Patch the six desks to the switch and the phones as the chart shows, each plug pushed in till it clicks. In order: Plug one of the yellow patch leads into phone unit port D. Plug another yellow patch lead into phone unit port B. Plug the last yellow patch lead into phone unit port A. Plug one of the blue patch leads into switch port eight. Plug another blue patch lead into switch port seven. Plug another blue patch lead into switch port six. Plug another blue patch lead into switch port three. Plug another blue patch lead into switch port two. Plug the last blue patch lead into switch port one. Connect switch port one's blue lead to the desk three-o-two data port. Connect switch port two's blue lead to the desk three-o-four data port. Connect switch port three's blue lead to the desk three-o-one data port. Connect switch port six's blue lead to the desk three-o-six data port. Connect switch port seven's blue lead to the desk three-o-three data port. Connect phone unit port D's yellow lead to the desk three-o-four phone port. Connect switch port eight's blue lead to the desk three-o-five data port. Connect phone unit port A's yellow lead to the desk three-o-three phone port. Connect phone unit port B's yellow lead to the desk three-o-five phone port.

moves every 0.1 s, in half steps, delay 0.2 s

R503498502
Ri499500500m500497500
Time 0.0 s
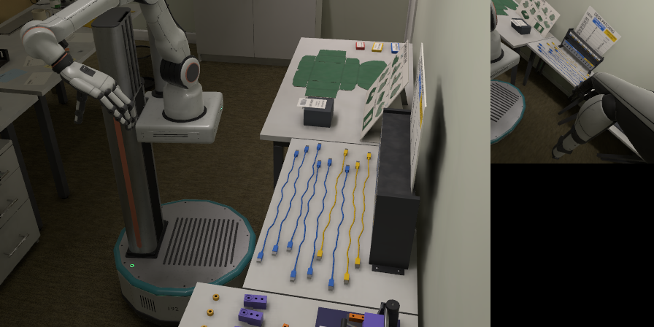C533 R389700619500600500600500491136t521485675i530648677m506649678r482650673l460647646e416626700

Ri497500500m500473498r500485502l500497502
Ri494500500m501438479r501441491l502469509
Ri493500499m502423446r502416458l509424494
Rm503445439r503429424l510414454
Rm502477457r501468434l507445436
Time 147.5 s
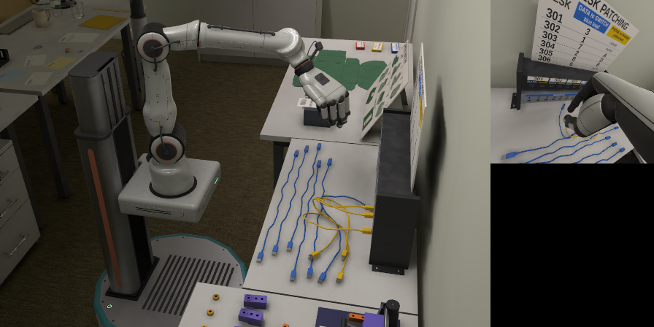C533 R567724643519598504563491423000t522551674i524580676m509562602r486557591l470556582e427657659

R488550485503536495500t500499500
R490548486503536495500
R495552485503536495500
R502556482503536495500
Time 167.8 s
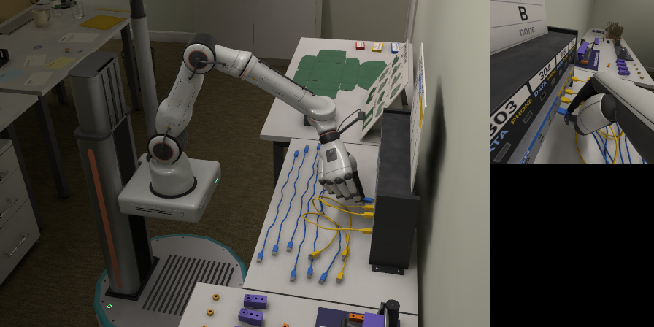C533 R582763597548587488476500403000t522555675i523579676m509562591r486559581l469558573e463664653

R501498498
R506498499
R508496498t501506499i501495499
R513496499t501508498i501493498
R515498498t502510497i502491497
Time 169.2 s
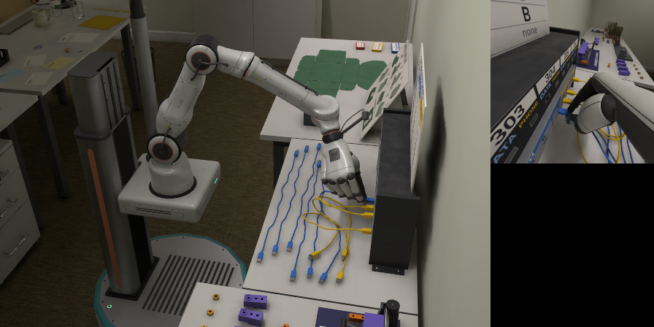C533 R583763596547587488475500403000t520557675i523579677m509564589r486561579l469559572e465665653

Rt501498500i500499499m500499505r500498505l501498505
Rt501492502i499505501m500498513r500497511l502496508
Rt501491502i499506502m500499508r500498507l501497509
Rt500491502i499506502
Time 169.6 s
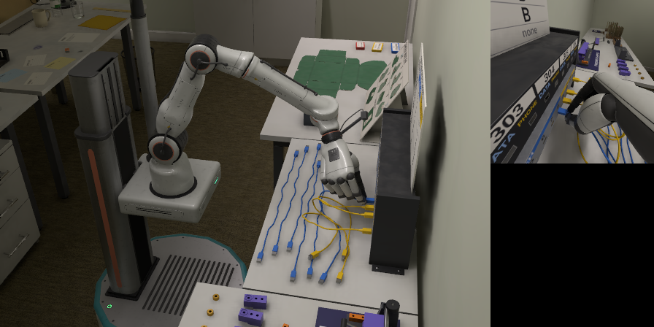C533 R583763596548587488476500403000t521555675i523580677m509563593r486559583l469558576e464665653

Rt500496501m500500503r500500503l500500504
Rt500499500i499500500m499500503
Rt500501500i500499500m499500503r500500503
Rm500500503r500500503
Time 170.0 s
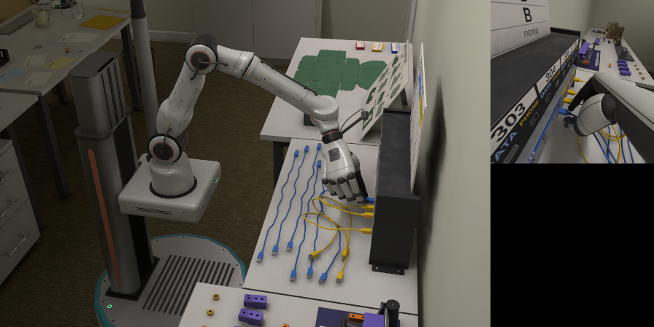C533 R584763597548587488476500403007t521546677i522586679m509562602r486557591l469555584e464665653

hold
R496496500r500500501
R487482501
R476466504t500499500i500502500
R456448513500498500500t500493500i499507500
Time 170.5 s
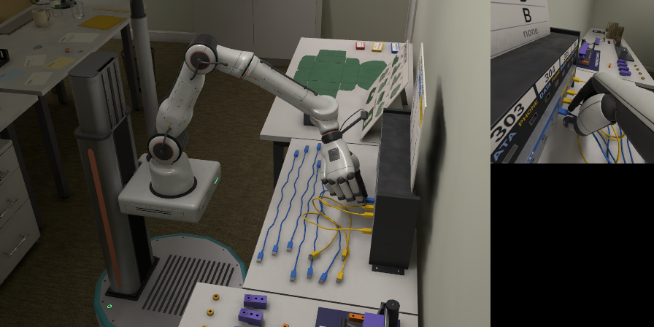C533 R583762597548587488476500403005t521547677i522585679m509562605r486557594l469555585e464665653

R438444522499494502500t500488500i499513500
R432458540497482505500t500487500i499513500
R437480555496472510500
R445492560495466511500
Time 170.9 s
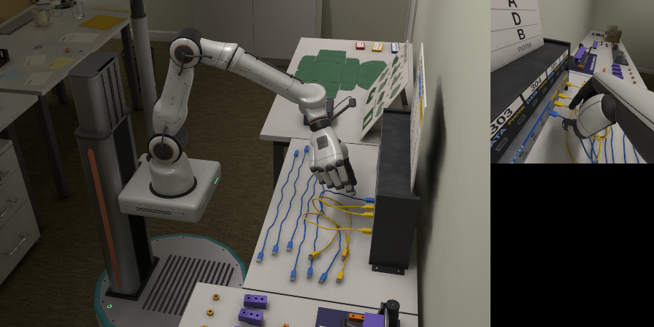C533 R573752600548587489480499402018t521539677i522594679m509562605r486557594l469555584e452661655

R450496561494464510500
R458498559494464510500
R464500560495464511500
R473500561495464511500
